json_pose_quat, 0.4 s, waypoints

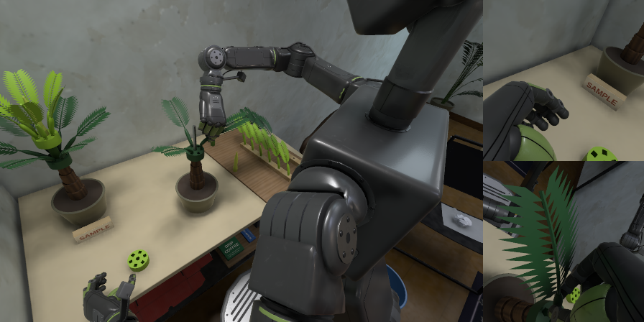R 437 -24 313, 26 13 -96, -87 47 -17, 1, tips 16 35 124, 16 56 126, 7 45 62, -10 43 56, -22 42 51. L 393 375 87, 52 -63 -58, -77 -64 0, 58, tips 15 -11 124, 21 -83 126, 4 -83 125, -13 -84 122, -28 -85 109. Base. Camera 28 416 745, 40 -64 -66, -80 -60 9
{"right": {"position": [0.437, -0.024, 0.313], "rotation": [0.147, -0.515, 0.845, -0.012], "gripper": 0.001, "thumb": [0.016, 0.035, 0.124], "index": [0.016, 0.056, 0.126], "middle": [0.007, 0.045, 0.062], "ring": [-0.010, 0.043, 0.056], "little": [-0.022, 0.042, 0.051]}, "left": {"position": [0.393, 0.375, 0.087], "rotation": [0.193, 0.804, -0.377, 0.417], "gripper": 0.058, "thumb": [0.015, -0.011, 0.124], "index": [0.021, -0.083, 0.126], "middle": [0.004, -0.083, 0.125], "ring": [-0.013, -0.084, 0.122], "little": [-0.028, -0.085, 0.109]}, "base": [0.000, 0.000, 0.000]}

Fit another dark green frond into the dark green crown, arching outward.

{"right": {"position": [0.438, -0.023, 0.304], "rotation": [0.144, -0.507, 0.850, -0.010], "gripper": 0.000, "thumb": [0.018, 0.056, 0.115], "index": [0.020, 0.035, 0.116], "middle": [0.007, 0.045, 0.063], "ring": [-0.010, 0.043, 0.055], "little": [-0.021, 0.041, 0.051]}, "left": {"position": [0.393, 0.375, 0.086], "thumb": [0.015, -0.010, 0.124], "index": [0.022, -0.083, 0.125], "ring": [-0.012, -0.084, 0.121]}}
